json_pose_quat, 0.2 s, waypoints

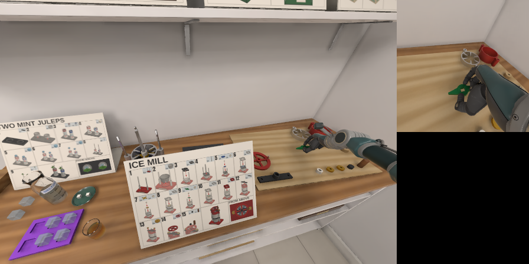R 677 -535 73, 22 29 -93, 84 -54 3, 15, tips 17 25 107, 17 67 108, 6 44 63, -10 43 56, -22 42 51. Base. Head 3 37. Camera 141 -2 571, 79 4 -61, 5 -100 0
{"arm": {"position": [0.677, -0.535, 0.073], "rotation": [0.075, -0.860, -0.475, -0.169], "gripper": 0.015, "thumb": [0.017, 0.025, 0.107], "index": [0.017, 0.067, 0.108], "middle": [0.006, 0.044, 0.063], "ring": [-0.010, 0.043, 0.056], "little": [-0.022, 0.042, 0.051]}, "base": [0.000, 0.000, 0.000], "head": [0.049, 0.650]}

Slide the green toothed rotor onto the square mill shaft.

{"arm": {"position": [0.672, -0.498, 0.112], "rotation": [0.084, -0.853, -0.485, -0.175], "gripper": 0.000, "thumb": [0.017, 0.029, 0.105], "index": [0.018, 0.062, 0.106], "middle": [0.006, 0.045, 0.063], "ring": [-0.010, 0.043, 0.057], "little": [-0.021, 0.042, 0.051]}, "head": [0.048, 0.650]}
